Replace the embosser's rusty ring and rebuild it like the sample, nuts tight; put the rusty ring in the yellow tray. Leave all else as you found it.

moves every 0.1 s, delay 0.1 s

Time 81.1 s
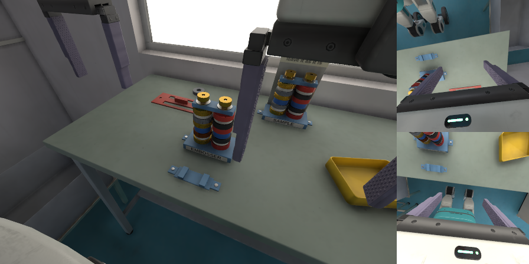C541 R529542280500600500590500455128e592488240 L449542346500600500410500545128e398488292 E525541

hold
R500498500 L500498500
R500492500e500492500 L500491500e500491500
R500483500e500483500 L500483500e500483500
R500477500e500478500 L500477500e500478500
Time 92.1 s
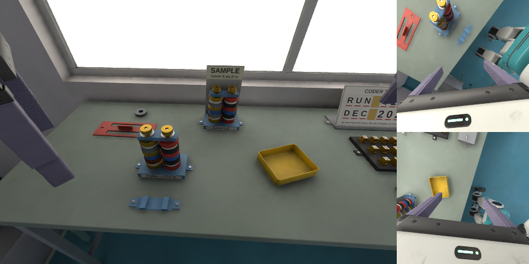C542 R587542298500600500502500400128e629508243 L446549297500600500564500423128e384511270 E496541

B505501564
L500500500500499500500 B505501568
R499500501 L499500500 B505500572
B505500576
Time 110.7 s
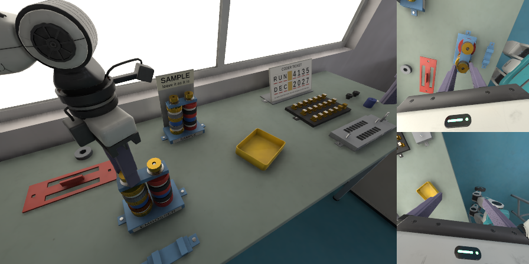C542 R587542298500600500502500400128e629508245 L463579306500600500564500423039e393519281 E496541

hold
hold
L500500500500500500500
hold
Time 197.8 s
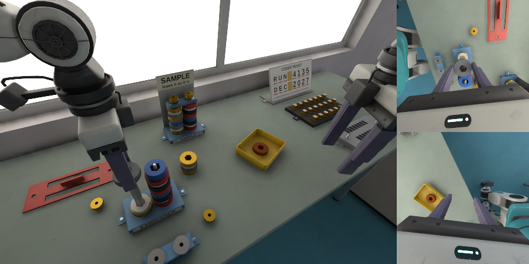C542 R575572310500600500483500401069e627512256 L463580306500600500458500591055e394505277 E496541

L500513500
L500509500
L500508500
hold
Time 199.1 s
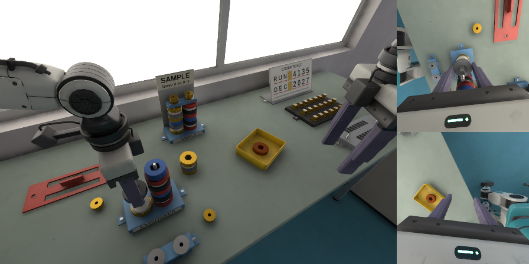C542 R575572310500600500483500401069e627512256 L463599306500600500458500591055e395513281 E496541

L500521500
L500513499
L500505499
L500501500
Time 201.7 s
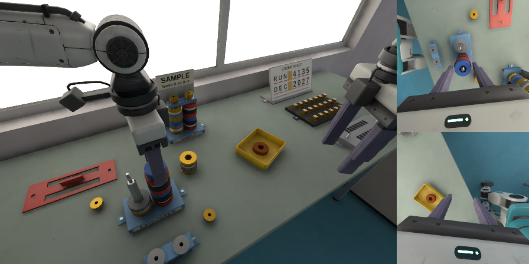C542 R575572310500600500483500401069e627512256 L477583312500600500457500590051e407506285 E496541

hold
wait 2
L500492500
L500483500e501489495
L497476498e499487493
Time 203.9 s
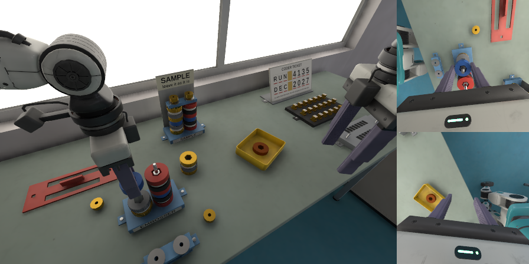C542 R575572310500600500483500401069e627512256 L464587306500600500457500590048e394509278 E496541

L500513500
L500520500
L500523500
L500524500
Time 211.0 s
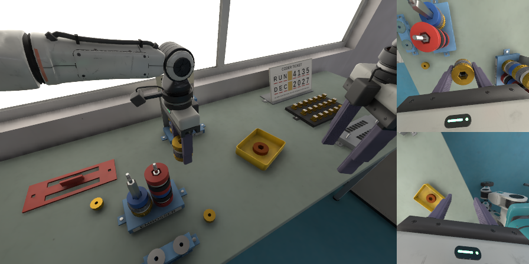C542 R575572310500600500483500401069e627512255 L489591334500600500457500590056e425512294 E496541

L481452477e477475483
L476464470e470480481
L468480463e461486478
L464491458e456492475
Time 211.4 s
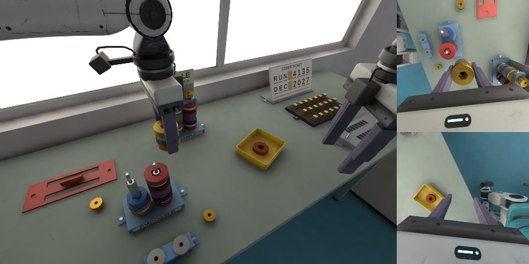C542 R575572310500600500483500401069e627512255 L481575326500600501457500590056e416504288 E496541

L465497459e459497474
L470498464e466500476
L480500475e478501484
L489501486e489501492
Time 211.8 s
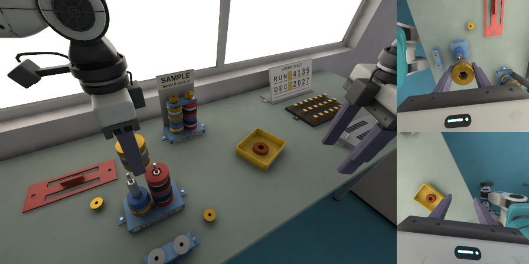C542 R575572310500600500483500401069e627512256 L467573309501600501457500590056e398503278 E496541

L496501494e496501497
Le500500499
L500498500
hold
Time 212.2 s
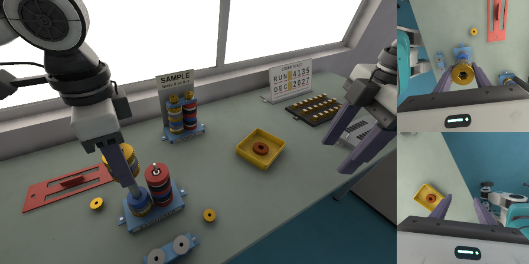C542 R575572310500600500483500401069e627512255 L464574305500600500457500590056e395503275 E496541

L500498500
L500503500
L499510500
L499518499
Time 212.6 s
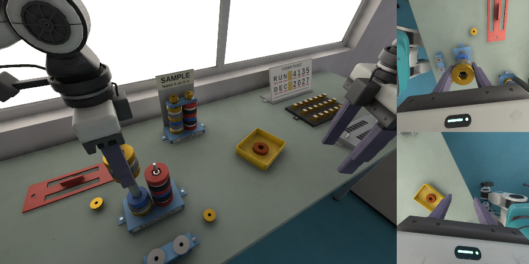C542 R575572310500600500483500401069e627512256 L463576306500600500457500590056e394504276 E496541

L500521499
L500517500
L501511500
L500508499
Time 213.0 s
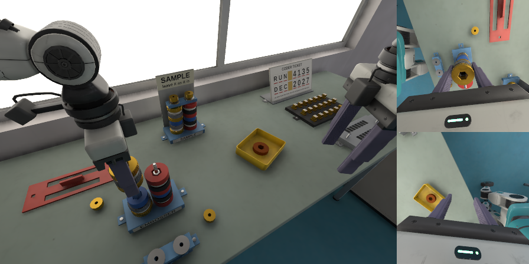C542 R575572310500600500483500401069e627512255 L463585306500600500457500590056e394508277 E496541

L500506500e501500501
L500502500e503498501
hold
hold
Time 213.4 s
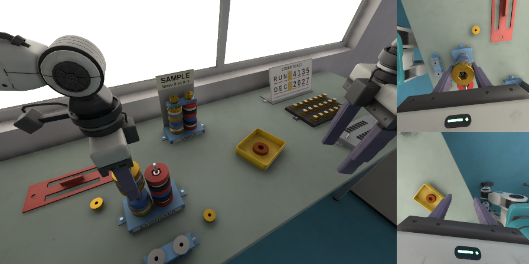C542 R575572310500600500483500401069e627512255 L463588306500600500457500590056e394509278 E496541

L500504500
L500511500
L500517500
L500518500
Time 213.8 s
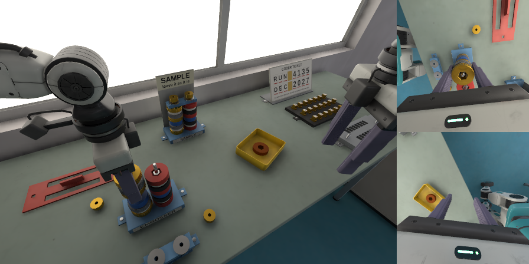C542 R575572310500600500483500401069e627512256 L463592306500600500457500590056e394510279 E496541

L500515499
L500509499
L500503500
hold
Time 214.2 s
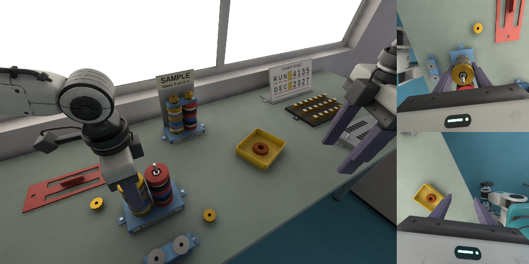C542 R575572310500600500483500401069e627512256 L463598306500600500457500590056e394514281 E496541

hold
L500501500500501500515
hold
hold
hold
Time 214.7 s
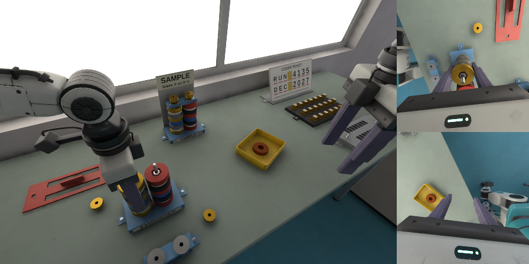C542 R575572310500600500483500401069e627512256 L463598306500600500458500591066e394514281 E496541

hold
hold
L500495499
L500487500e502491497
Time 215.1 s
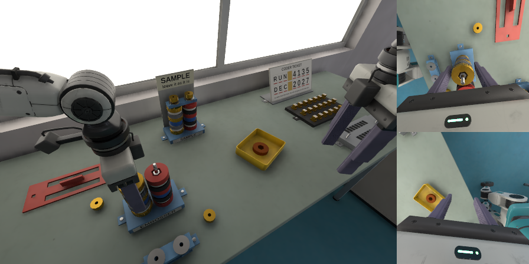C542 R575572310500600500483500401069e627512256 L463598306500600500458500591071e394514281 E496541

L500473500
L500457500
L501450499
L502453496e503479490
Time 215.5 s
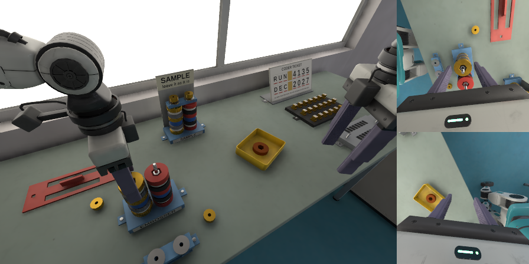C542 R575572310500600500483500401069e627512256 L463584306500600500458500591071e394509278 E496541

L509466489500500501481
L519484478
L526505468499499500478
L530522464
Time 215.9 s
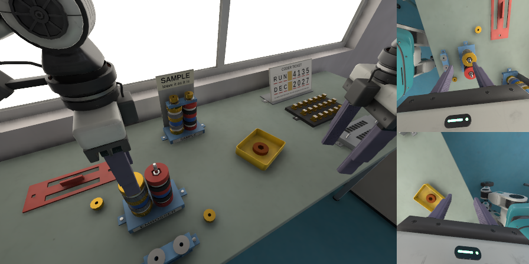C542 R575572310500600500483500401069e627512256 L469572299500600501458499591050e397501276 E496541

L528537467e523500516
L523548474e523506519
L517554480e523513521
L514554482
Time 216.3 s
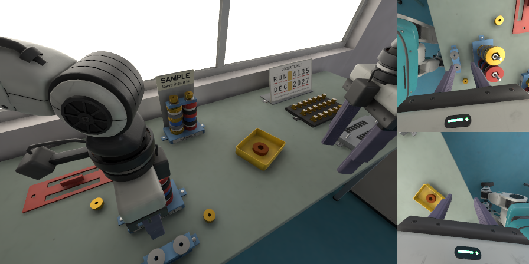C542 R575572310500600500483500401069e627512256 L479590285499600500457500590049e406501282 E496541

L512545486
L509531490
L505516495
L501506498
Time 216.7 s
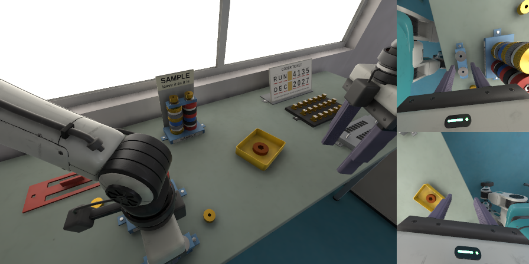C542 R575572310500600500483500401069e627512256 L484607280500600500457500590049e416508290 E496541

hold
hold
hold
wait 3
L500500501
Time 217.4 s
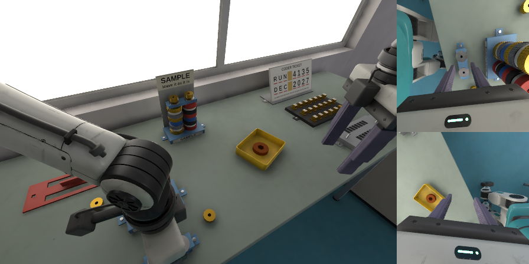C542 R575572310500600500483500401069e627512256 L484608279500600500457500590049e416509290 E496541

L499500503 B497500499
L499500506 B494500498
R501499498 L499500508 B491500497
R502500498 L499500511 B488500497
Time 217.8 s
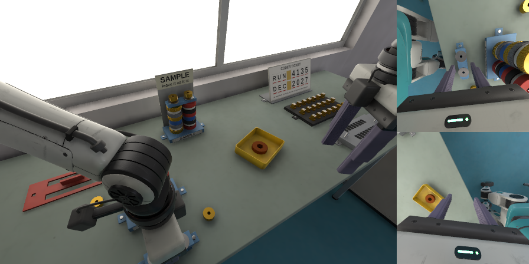C542 R575572310500600500483500401069e627512256 L484608281500600500457500590049e416509291 E496541

R501500499500501500500 L498500513500499500500 B487500496
R501500499 L498500513 B486500496
L498500513 B486500496
L497500512e498498498 B487500496
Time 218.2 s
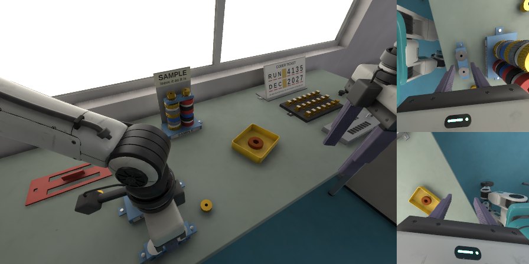C542 R576572310500600500482500402069e627512255 L483608287500600499456501590049e414511290 E496541

L497500511501499500500e499497498 B489500497
L498500509 B491500497
R499500501 L498500506500499500500 B493500498
L498500503
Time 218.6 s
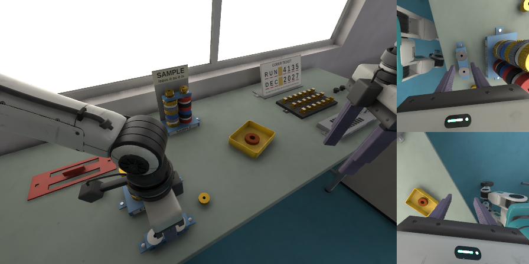C542 R576572310500600500482500402069e627512256 L482608291500600500455500589049e413510290 E496541

R498500501
R498500502500499500500 L499500500
L499500500
hold
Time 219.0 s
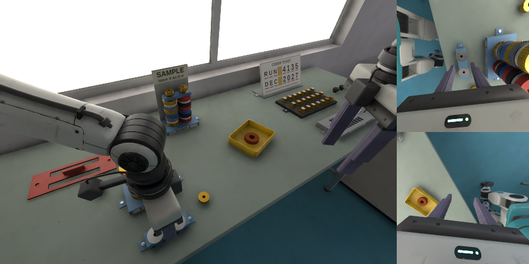C542 R575572310500600500483500401069e627512256 L482608291500600500455500589049e413510289 E496541

hold
hold
hold
L501500500
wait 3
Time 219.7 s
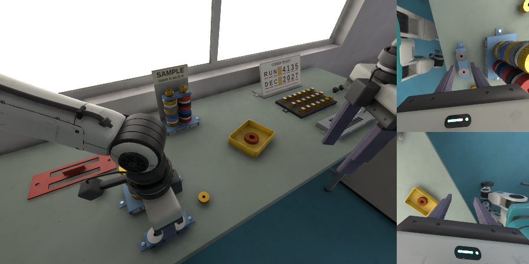C542 R575572310500600500483500401069e627512256 L482608292500600500455500589049e413510290 E496541

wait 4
L500509500
L499517500500499500500
L500520500
L500517500
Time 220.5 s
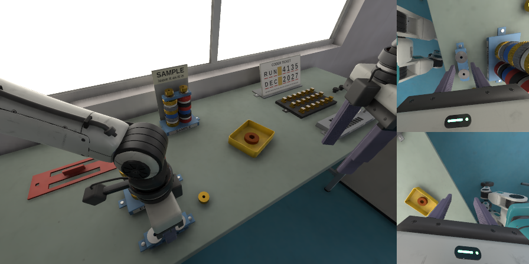C542 R575572310500600500483500401069e627512256 L482612292500600500454500589049e413512291 E496541

L500510501
hold
L500500500
L500500500500500500473
L500500500
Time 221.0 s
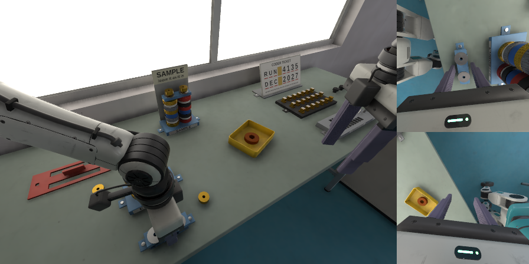C542 R575572310500600500483500401069e627512256 L482616292500600500454500589049e414515292 E496541

hold
hold
hold
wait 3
L500495500
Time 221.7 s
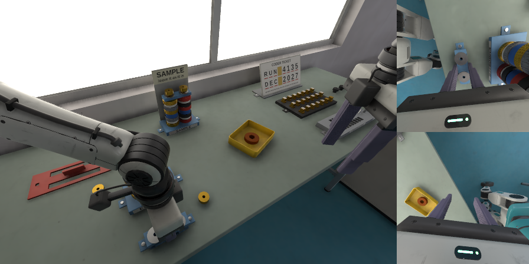C542 R575572310500600500483500401069e627512256 L482616292500600500454500589032e414515292 E496541

L500488500
L500477501
L499467502e493482490
L498459505e491478487
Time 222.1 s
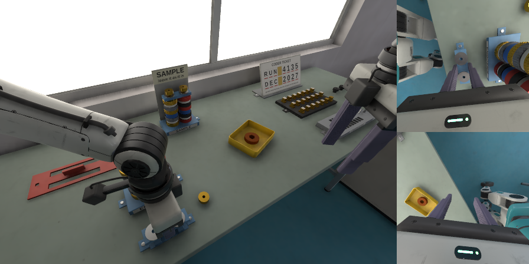C542 R575572310500600500483500401069e627512256 L482609292500600500454500589032e413513291 E496541

L496455507e490480486
L496454507e490482486
L496454508e491483486
L495456510e493485487
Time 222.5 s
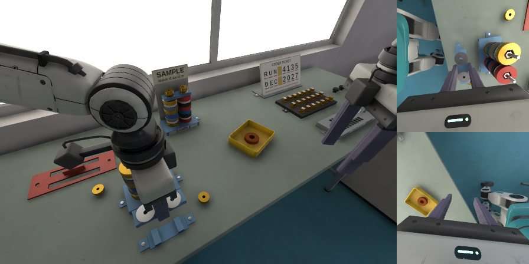C542 R575572310500600500483500401069e627512256 L480590295500600500454500589032e409504285 E496541

L493460513e493488489
L489469519e493494492
L485479527e493500496
L482490534e493505499
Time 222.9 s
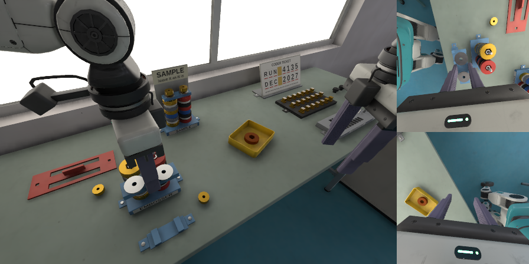C542 R575572310500600500483500401069e627512256 L476575302500600500454500589032e405499280 E496541

L480497537e495508502
L481499534e496508502
L485499528e498506502
L490501517e499504502
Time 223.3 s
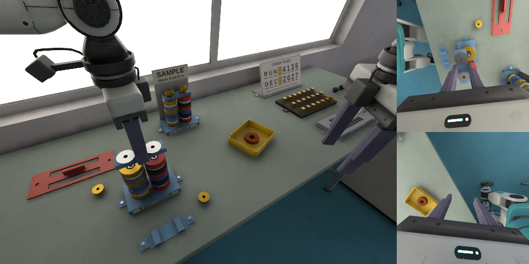C542 R575572310500600500483500401069e627512255 L469573317500600499454501589032e403502281 E496541

L495502509e499502501
L498501504
hold
hold
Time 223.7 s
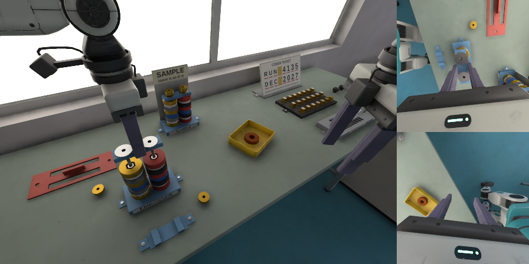C542 R575572310500600500483500401069e627512256 L467574321500600500454500589032e403504281 E496541

hold
L501503499
L501506499
L500508500
L500507500
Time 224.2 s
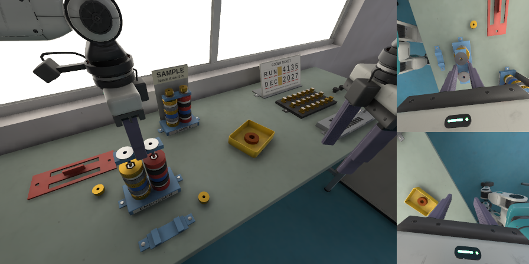C542 R575572310500600500483500401069e627512256 L467576321500600500454500589032e403504282 E496541

hold
hold
hold
L500502500
L500505500
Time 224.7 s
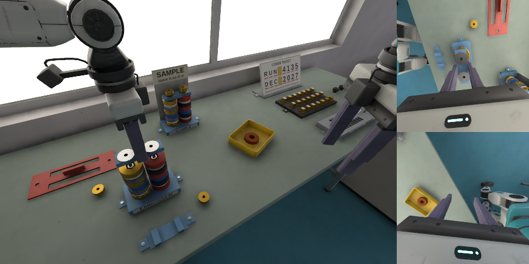C542 R575572310500600500483500401069e627512256 L467578321500600500454500589032e402505282 E496541

L500506500
L500505500
L500505499
L500505499
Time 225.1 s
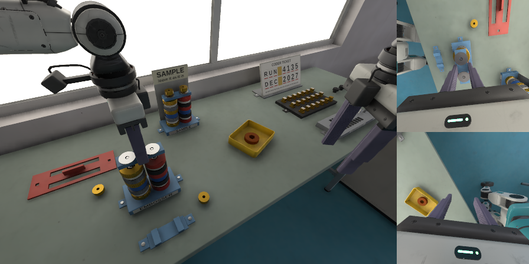C542 R575572310500600500483500401069e627512256 L467581321500600500454500589032e402507283 E496541

hold
hold
hold
L500502500
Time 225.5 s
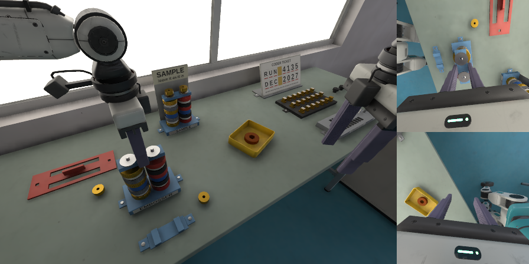C542 R575572310500600500483500401069e627512256 L467582320500600500454500589032e402507283 E496541

L500506500
L500505500
L500502500500500500514
hold
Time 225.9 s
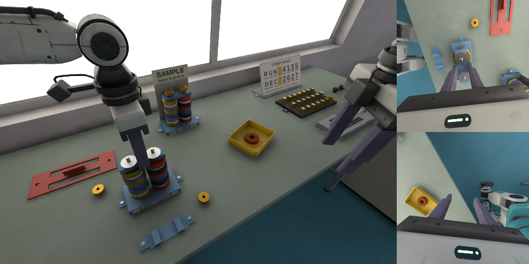C542 R575572310500600500483500401069e627512256 L467584321500600500454500589032e402508284 E496541

hold
hold
L500498500
L500491500
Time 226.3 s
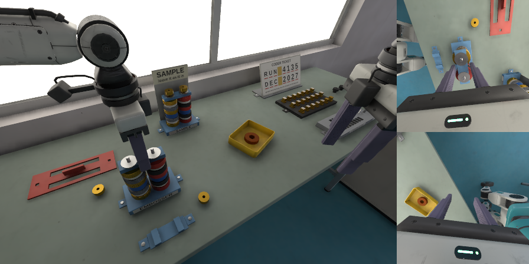C542 R575572310500600500483500401069e627512256 L467584321500600500454500589046e402508284 E496541

L499483500e501490495
L498473500500498500500e500486493
L494468499500495500500e498487491
L482478499500487500500e490491488
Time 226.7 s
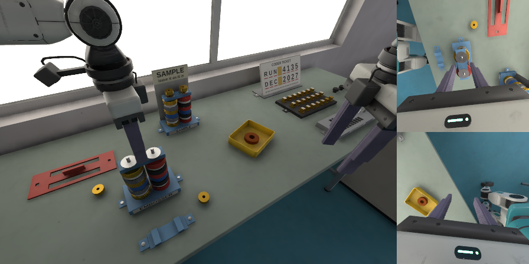C542 R575572310500600500483500401069e627512256 L466575321500600500452500588046e402505282 E496541

L469492499500477500503
L456503499500467500500
L448512498500459500500
L452525498500455500500e472510478
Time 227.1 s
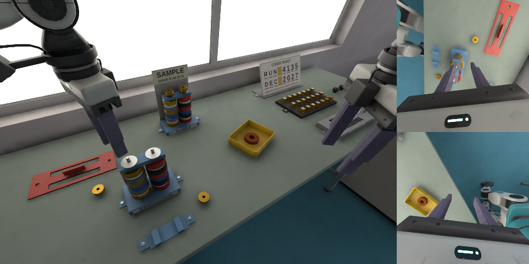C542 R575572310500600500483500401069e627512256 L451573321500600500422500562049e394503275 E496541

L461537498499454500500e479512484
L470548499499455501500e485515491
L476554500500456501500e489517497
L480552500500459500500
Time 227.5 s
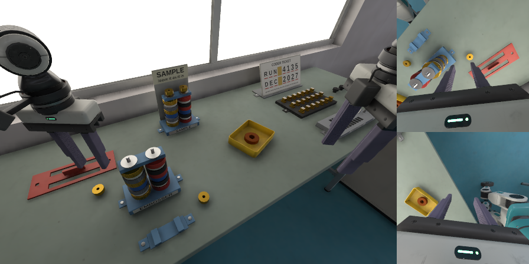C542 R575572310500600500483500401069e627512256 L435590320500600500400500499049e383509268 E496541

L483545499500463500500e490522499
L488533499500473500500e492520499
L493520500501484500500
L497508500501493500500
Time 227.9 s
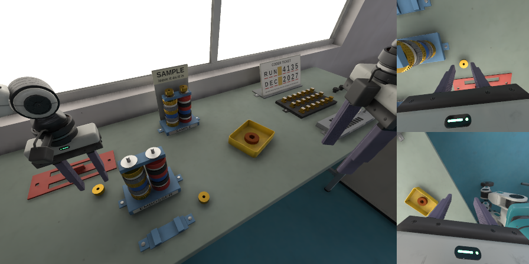C542 R575572310500600500483500401069e627512256 L428608320501600500412500453049e380518268 E496541

hold
L500500500
hold
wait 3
L500509500
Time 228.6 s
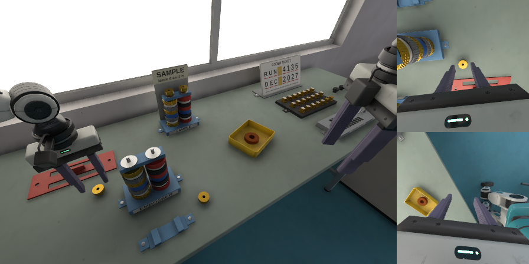C542 R575572310500600500483500401069e627512256 L428609320500600500413501450049e379519268 E496541

L500518500
L500521500e501513506
L500519500e499516504
L500511500e499511502
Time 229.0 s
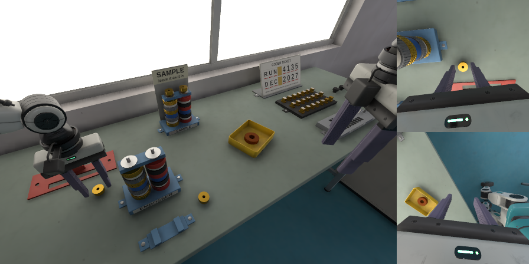C542 R575572310500600500483500401069e627512256 L428616320500600500413500450049e379522269 E496541

L500503500
hold
L500500500
L500500500500500500472
hold
L500500500
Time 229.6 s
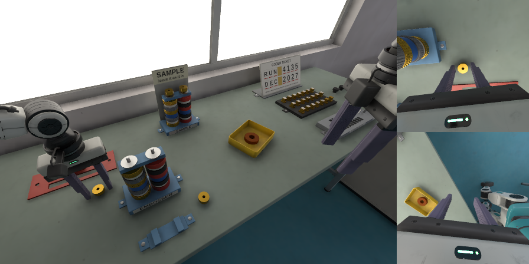C542 R575572310500600500483500401069e627512256 L428618320500600500413501450049e379525269 E496541

hold
hold
hold
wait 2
L500492500500499500500
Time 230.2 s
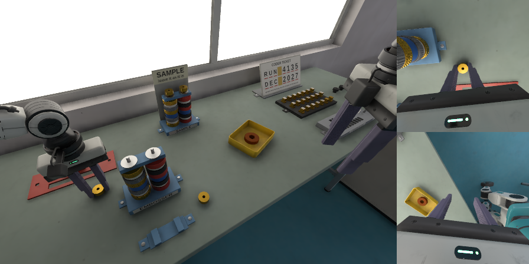C542 R575572310500600500483500401069e627512256 L428618320500600500413500450031e379525269 E496541

L501481500500497500500
L505466500500486500500
L511454499500474500500
L516446499499461500500e509472500
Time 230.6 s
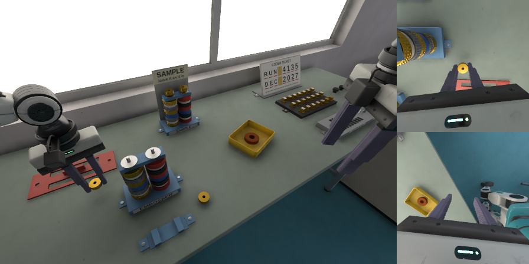C542 R575572310500600500483500401069e627512256 L430604320500600501426501433031e379520267 E496541

L519443499499452500500
L520442499500449500500
L522446498500448500500
L530458498499449500500e522470506
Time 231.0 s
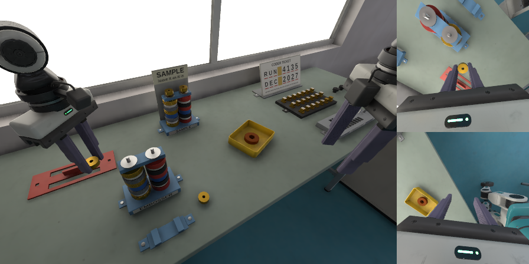C542 R575572310500600500483500401069e627512256 L438583319500600501481501402031e382510268 E496541

L537472498499453500500e527472510
L533487498500464500500e523480509
L524497499500476500500e519483504
L520501498500483499500e530465495
